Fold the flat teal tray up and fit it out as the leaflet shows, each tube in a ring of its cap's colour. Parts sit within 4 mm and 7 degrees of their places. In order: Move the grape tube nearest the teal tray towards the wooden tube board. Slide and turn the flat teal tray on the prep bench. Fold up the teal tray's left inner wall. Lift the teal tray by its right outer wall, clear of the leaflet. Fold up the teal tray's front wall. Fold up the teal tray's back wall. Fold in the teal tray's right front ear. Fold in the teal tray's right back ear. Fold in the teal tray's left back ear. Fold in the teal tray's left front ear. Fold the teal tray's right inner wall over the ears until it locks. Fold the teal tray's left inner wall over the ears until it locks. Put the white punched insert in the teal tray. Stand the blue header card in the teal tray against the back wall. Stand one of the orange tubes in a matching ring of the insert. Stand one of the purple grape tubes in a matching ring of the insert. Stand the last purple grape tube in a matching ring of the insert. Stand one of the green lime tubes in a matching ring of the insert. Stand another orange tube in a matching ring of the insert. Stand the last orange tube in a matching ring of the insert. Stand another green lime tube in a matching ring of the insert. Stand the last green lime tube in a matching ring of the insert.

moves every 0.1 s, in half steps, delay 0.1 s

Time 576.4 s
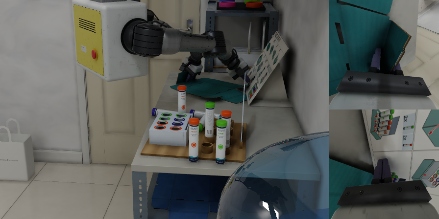C520 R602659793565573521575434498000e549597710 L528665821469590532438456564020e471588823

hold
hold
hold
hold
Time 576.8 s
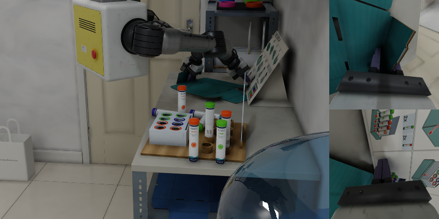C520 R602659793565573521575434498000e549597710 L529666822470589533438455564012e471588823

hold
hold
hold
hold
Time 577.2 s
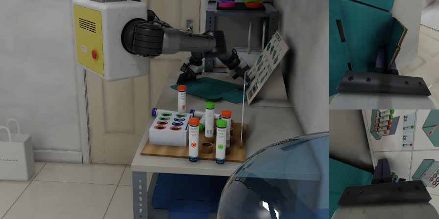C520 R602659793565573522575434498000e549597710 L529666821470590533439456566004e472588823

hold
hold
hold
hold
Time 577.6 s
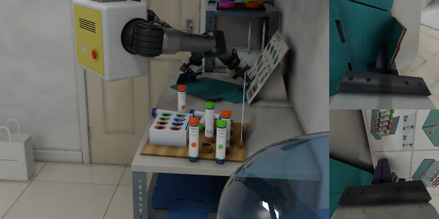C520 R602659793564573522575434498000e549597710 L529666821470590532440456566004e472588823

hold
hold
hold
hold
hold
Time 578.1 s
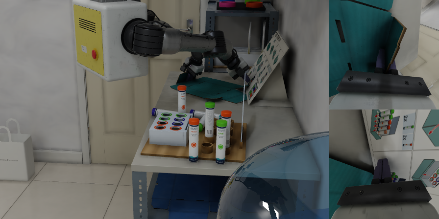C520 R602659793564573522575434498000e549597710 L529666821470590532440456566004e472588823

hold
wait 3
L496500502503492499511
hold
hold
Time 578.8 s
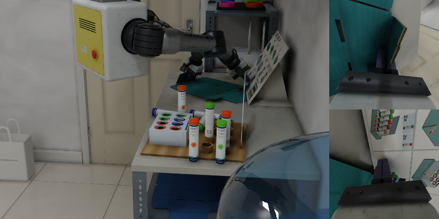C520 R602659793564573522575434498000e549597710 L529666821470590532439456566004e471588823

hold
L499500502
hold
L503502499
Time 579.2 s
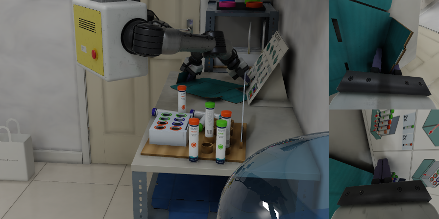C520 R602659793564573521575434498000e549597710 L528666822469589533438455564015e471588823

L515502509500504500500
L534502521497508501500
L543502529497510501500
L541502528498510499500
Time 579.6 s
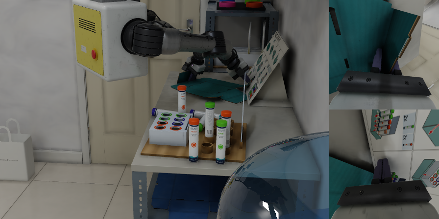C520 R602659793564573522575434498000e549597710 L534665825470590533441456568015e474589821

L529504518500506500485
hold
hold
L502504501501500498500
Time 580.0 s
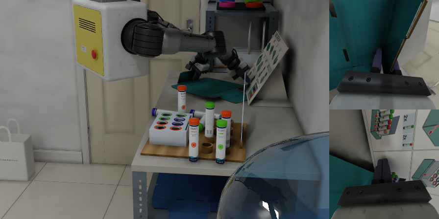C520 R602659793564573521575434498000e549597710 L537665828472590533443456569014e477590819

hold
L501500498500500500500
hold
hold
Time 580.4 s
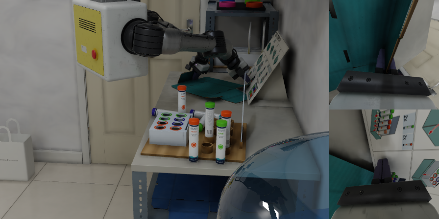C520 R602659793565573521575434498000e549597710 L537666828472590533444457570003e477590819

R512508491 L492500497e498494503
R517512487 L479498489500494500500e486490510
R521516485 L463498480502492501500e476488516
R524516484 L451500472503490502500
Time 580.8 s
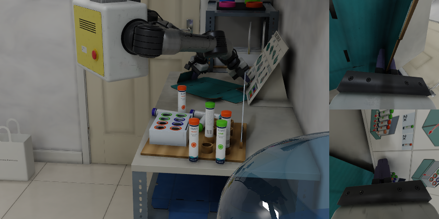C520 R602659793564574521576435498000e550596709 L535665826472590533442457569003e474588821

L446504469502486504500
L445504464503482507500
L443506462504480509500
L444506461505480508500
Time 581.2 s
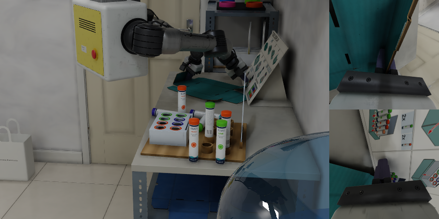C520 R600659793563574521576435498000e550596709 L526665819469590531437456564003e470587824

L445506459505478508500
L446506457506478509500
R504500498500500500500 L516500512498506499500
R504500498
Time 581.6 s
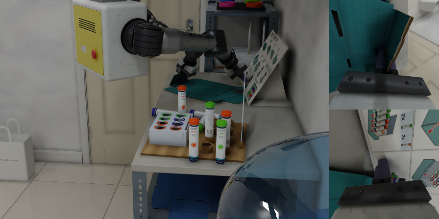C520 R599658792563575519577436498000e550596709 L522665814467590530435455562003e468588825

hold
hold
hold
L503500499
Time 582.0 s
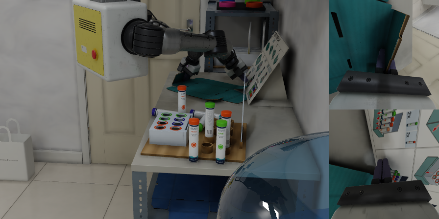C520 R599659792563575520577436498000e550596709 L524665817468590530436456563003e468588825

hold
hold
hold
hold
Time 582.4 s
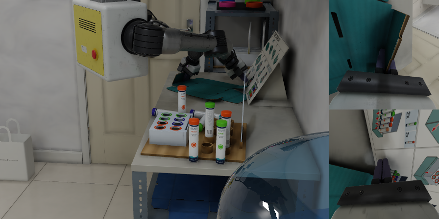C520 R599659792563575521577436498000e550596709 L524665817468590531436456563003e468588825

hold
hold
hold
hold
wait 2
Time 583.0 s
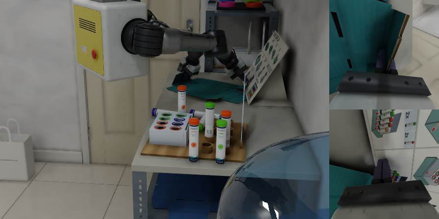C520 R599659792563575521577436498000e550596709 L524665817468590531436456563003e468588825

R508504498502498497500
R515506498503498495500 L499500497
R514506497 L489502491503496502500
R513504498 L478504482506492501500
L472504473505490503500
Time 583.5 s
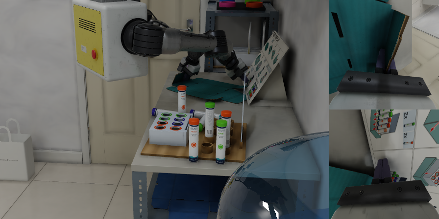C520 R600659793564573522576435498000e551596708 L523664816467589531436455562003e468588825

L468504468505486503500
L470504465506486506500e500500500
L473502464506484506500e507498497
L471502463506484506500
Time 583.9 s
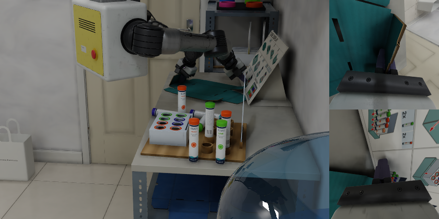C520 R598659793564574521576435498000e551596709 L517665810463587533434451557003e468588825

L471502463506482506500
L472504462507482504500
L473504460507484504500
L474504458506484506500
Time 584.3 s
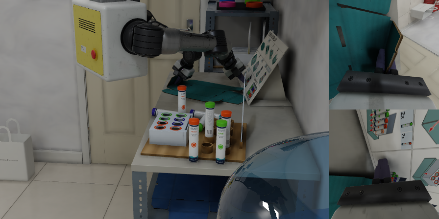C520 R597659793563575520577436498000e551596709 L512665804457585531431447549004e469589824

L475502456505482508500
L475502456505482508500
L476504455506484506500
L478504456505484503500
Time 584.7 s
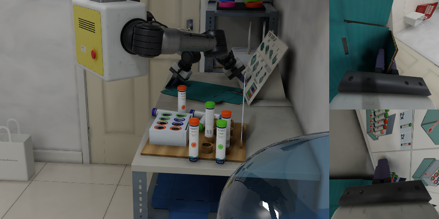C520 R597659793563575520577436498000e550596709 L507665796450582530430442542006e470591823

L479502454503484502500
L482502453503484502500
L483504452503484502500
L486504451503484502500
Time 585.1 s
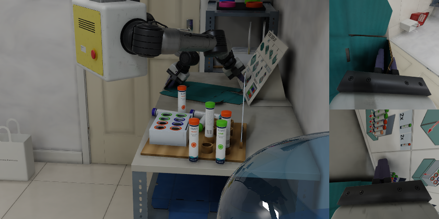C520 R597659793563575520577436497000e551595709 L503665789446580526428440535007e471593822

R510498499501500498500 L514498511499504497500
hold
hold
hold
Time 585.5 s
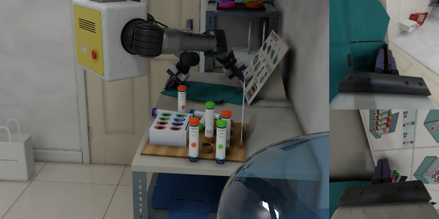C520 R598658792564575519577436497000e550596709 L504664790446580527430440539006e471592823

R499500497
hold
hold
hold
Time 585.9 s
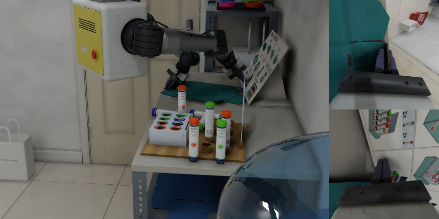C520 R598659792564575520576436497000e551596709 L504664789446580527430440539006e471592823

L504500500502494497517
hold
hold
L504500500504494498500
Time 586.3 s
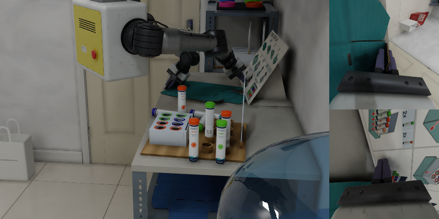C520 R598659792564575520576436497000e551596709 L504664790447580526430440539005e471592823

hold
hold
L504502505498500496500
L516502524490504494500
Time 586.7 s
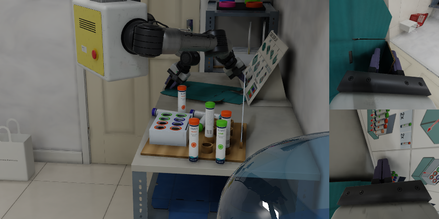C520 R598658792564575520576436497000e551595709 L505664790447581526428441537023e470592823

L528500543480508490500
L538500556472510488500
L543500560470510488500
L541498556467504496500
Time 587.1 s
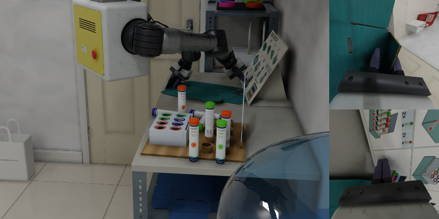C520 R598658792564575520576436497000e551596709 L511664799454588515427453550023e465592826

L538498549466498505500
L538498545468494511500e522508488
L533496537470492514500
L524496526471490520500
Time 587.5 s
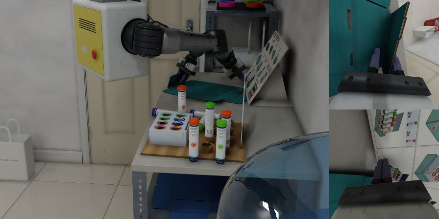C520 R598659792564575520576436497000e551596709 L520664810451587492427464558023e468594824

L512498515473490521500
L509498508474490519500
L505500503480490518500
L503500502489494510500
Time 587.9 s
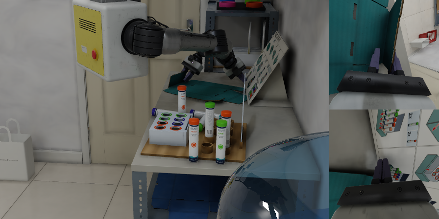C520 R598658792564575520576436497000e551596709 L522663813440575471428465560022e475599818

L500502500
hold
L498502499502500501477
hold
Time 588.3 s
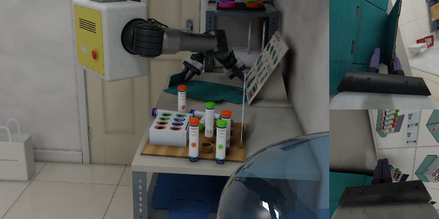C520 R598658792564575520576436497000e551596709 L523663813438572468428465560022e476600818

hold
hold
hold
hold
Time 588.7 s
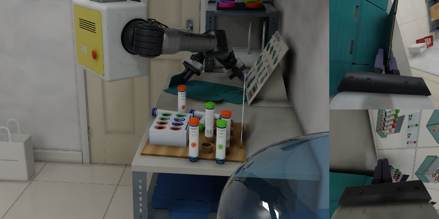C520 R598659792564575520576436497000e551596709 L523663813438572468428464560003e476600818

hold
hold
hold
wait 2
L500500500500500500500
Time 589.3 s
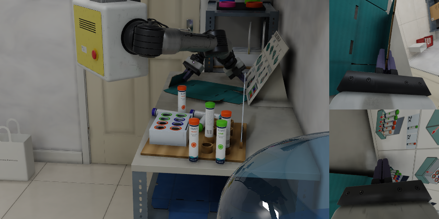C520 R598658792564575520576436497000e551596709 L523663813438572469428464560003e476600818

hold
hold
hold
hold
hold
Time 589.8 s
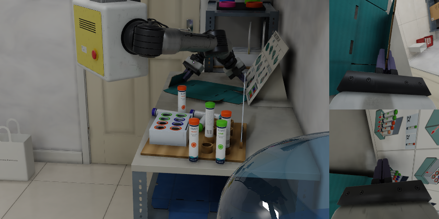C520 R598658792564575520576436497000e551596709 L523663813438572469428464560003e476600818

hold
hold
hold
hold
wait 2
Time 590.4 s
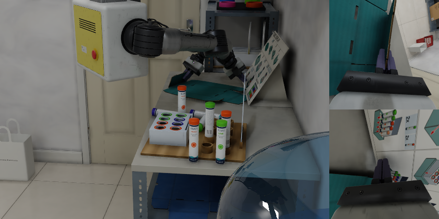C520 R598658792564575520576436497000e551596709 L523663813438572469428464560003e476600818

hold
R509502501500498500500 L498500499
R518502502501496498500 L498500496
R521504501502496497500 L496500495
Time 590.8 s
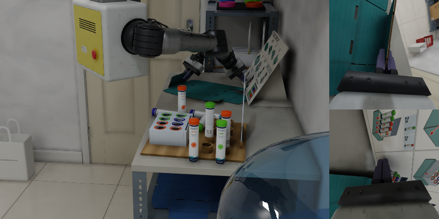C520 R599659793564574520576435498000e550596709 L522663813438572469428464560003e476599818

R521504501 L494500494500498500500
R522502499499498497500 L494502491
L490502489502498501500
L491502488
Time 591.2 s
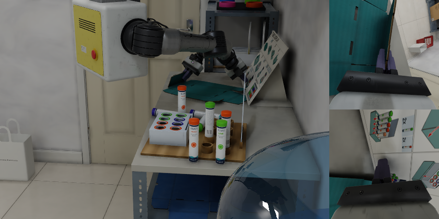C520 R600659793564574522576435499000e550597709 L521663812439572468428465559003e474599819

L491502488501498503500
L492502490
L492502490499498502500
L494502491
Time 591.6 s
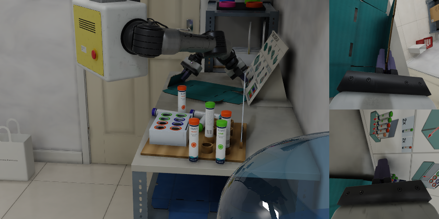C520 R600659793564574521576435499000e550597709 L520663811439572468427464558003e472599820

L494502494
L496502495
hold
hold
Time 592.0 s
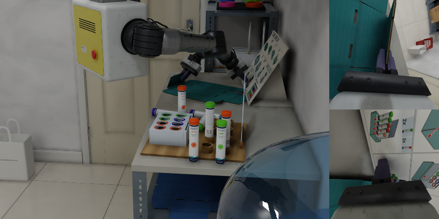C520 R600659793564574522576435499000e550597709 L519663810439572467427464558003e472599821

hold
hold
L496502495
R515504495501500498500 L494502494502498501500
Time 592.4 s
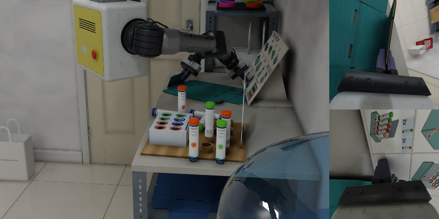C520 R600659793564574522576435499000e550597709 L519663810439572467427464558003e472599821

L493502493
L491502492501496503500e492494505
L489502491
L489502491502496501500
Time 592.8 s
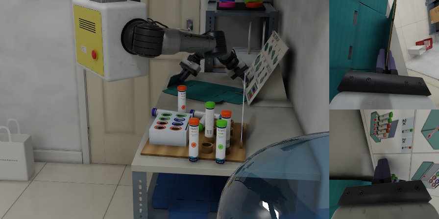C520 R600659793564574522576435499000e550597709 L518663809439572467426464557003e471599821

L489502491503494502500
L489502491
L489502491
L491502492503494502500
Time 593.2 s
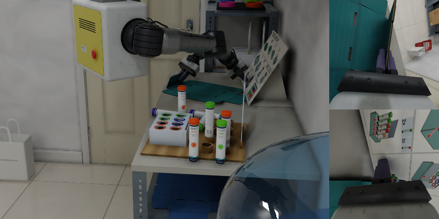C520 R600659793564574522576435499000e550597709 L517663807439572466426463556003e469598822

L491502495
L493504496
hold
hold
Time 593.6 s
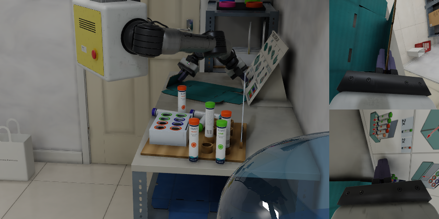C520 R600659794564574522576435499000e550597709 L516663806439571466426463555003e469599823

L496502500
hold
hold
L494502499
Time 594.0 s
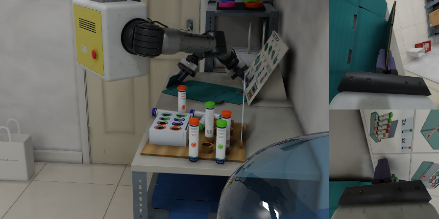C520 R600659794564573522576434499000e550597709 L516663806439571466426463556003e469599823

L492502497503494502500
L490502496502492501500
L490504494
L488504493503492502500
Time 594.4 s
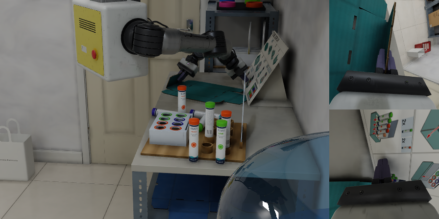C520 R600659794564573522575434499000e550597709 L515663805439571465425463555003e467599823

L488502493
L488502493506492501500
L488504493506492501500
L487504494505492503500
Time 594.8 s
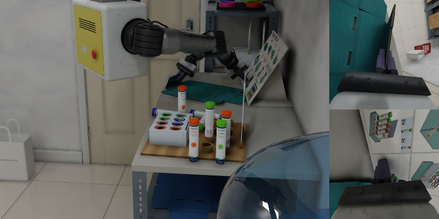C520 R600659794564574522576435499000e550597709 L513663803440571464424463553003e466599824

L489502495
L490502496503492502500
L489504498
hold
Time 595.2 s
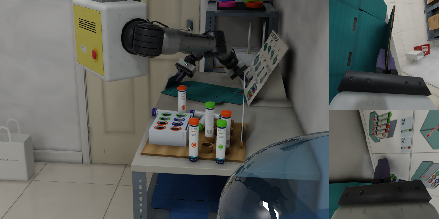C520 R600658794564574522576435499000e550597709 L513663802440571463423462552003e465599824

L492504502506494501500
hold
hold
hold
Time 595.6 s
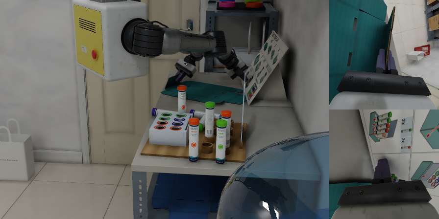C520 R600658794564574522576435499000e550597709 L512663802440571463423462552003e465599825

L491502499505494503500
L489502498
L488504497505492503500
L487504494
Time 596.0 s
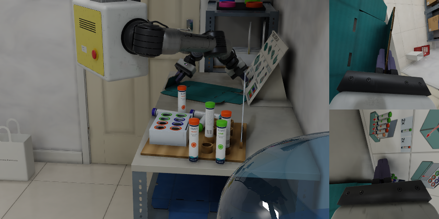C520 R600658794564574523576435499000e550597709 L512663801440571463423462551003e464599825

L485504493505492503500
L484504492505492503500
L484504492504492505500
L485504493504492505500
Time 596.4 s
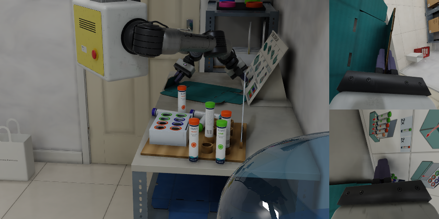C520 R600658794564574522576435499000e550597709 L511663799441571462422462550003e463599825

L484504495505492503500
L484504495505492503500
L486504496
L488504497
